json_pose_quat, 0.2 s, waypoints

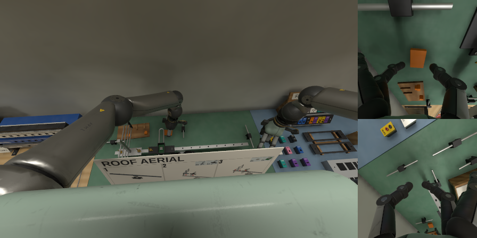R 389 -475 184, 0 0 -100, -92 39 0, 18, tips 0 -19 145, 23 102 129, 0 17 147, -23 101 131. L 524 34 53, 2 21 -98, -99 13 0, 53, tips 0 36 145, 23 -103 129, 0 -34 146, -23 -103 129. Base. Camera 124 -8 846, 52 -3 -85, -7 -100 0
{"right": {"position": [0.389, -0.475, 0.184], "rotation": [0.001, 0.554, -0.833, 0.000], "gripper": 0.018, "thumb": [0.000, -0.019, 0.145], "index": [0.023, 0.102, 0.129], "middle": [0.000, 0.017, 0.147], "ring": [-0.023, 0.101, 0.131]}, "left": {"position": [0.524, 0.034, 0.053], "rotation": [0.077, -0.656, 0.747, 0.071], "gripper": 0.053, "thumb": [0.000, 0.036, 0.145], "index": [0.023, -0.103, 0.129], "middle": [0.000, -0.034, 0.146], "ring": [-0.023, -0.103, 0.129]}, "base": [0.000, 0.000, 0.000]}

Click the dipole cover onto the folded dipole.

{"right": {"thumb": [0.000, -0.018, 0.145], "index": [0.023, 0.102, 0.130], "ring": [-0.023, 0.103, 0.128]}, "left": {"position": [0.524, 0.035, 0.053], "rotation": [0.076, -0.650, 0.753, 0.069], "thumb": [0.000, 0.037, 0.145], "index": [0.023, -0.104, 0.129], "middle": [0.000, -0.035, 0.147], "ring": [-0.023, -0.102, 0.130]}, "base": [0.000, 0.000, -0.001]}
